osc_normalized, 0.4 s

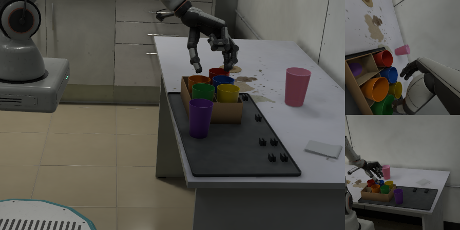R 654 130 167, 20 -51 -83, 93 36 1, 83, tips 21 14 176, 34 119 178, 9 119 178, -14 57 94, -30 55 85. Camera 452 -1637 739, 4 92 -39, 100 -2 6

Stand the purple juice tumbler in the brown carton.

[-0.149, -0.541, 0.007, -0.006, -0.006, -0.204, -0.23, 0.000, 0.000, 0.000, 0.000, 0.000, 0.000, 0.000, 0.000, 0.000, 0.000, 0.000, 0.000, 0.000, 0.000, 0.000]
